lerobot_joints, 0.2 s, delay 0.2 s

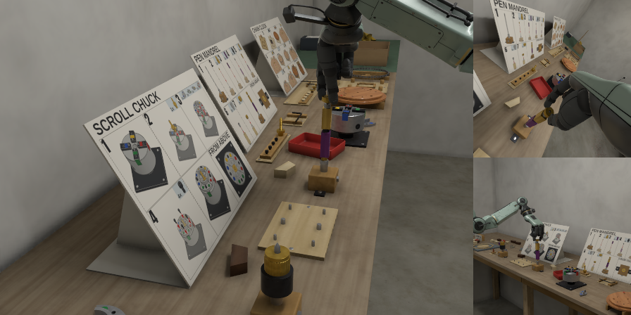R joints 24 26 90 -38 -103 64, 563 -347 220, 0 -1 -100, -20 -98 1, 2, tips 8 39 149, 32 67 150, 8 54 83, -13 50 75. Torso joints 785. Base. Camera 768 598 468, -1 -92 -38, -100 2 -2
{"j1.pos": 24.3, "j2.pos": 26.3, "j3.pos": 89.9, "j4.pos": -37.5, "j5.pos": -103.4, "j6.pos": 64.0, "grip.pos": 2, "thumb_x.pos": 8.3, "thumb_y.pos": 39.4, "thumb_z.pos": 148.6, "index_x.pos": 32.3, "index_y.pos": 67.3, "index_z.pos": 149.9, "middle_x.pos": 8.4, "middle_y.pos": 54.1, "middle_z.pos": 83.3, "ring_x.pos": -13.5, "ring_y.pos": 50.2, "ring_z.pos": 74.7, "t1.pos": 785.3, "forward.pos": 0.0, "left.pos": 0.0, "turn_left.pos": 0.0}

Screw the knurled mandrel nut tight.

{"j1.pos": 24.2, "j2.pos": 26.4, "j3.pos": 89.7, "j4.pos": -37.5, "j5.pos": -103.4, "j6.pos": 64.0, "grip.pos": 0, "thumb_x.pos": 22.8, "thumb_y.pos": 50.0, "thumb_z.pos": 144.8, "index_x.pos": 24.8, "index_y.pos": 58.9, "index_z.pos": 146.0, "middle_x.pos": 8.4, "middle_y.pos": 54.0, "middle_z.pos": 83.0, "ring_x.pos": -13.4, "ring_y.pos": 50.2, "ring_z.pos": 74.8, "t1.pos": 785.3, "forward.pos": -0.1, "left.pos": 0.0, "turn_left.pos": 0.0}
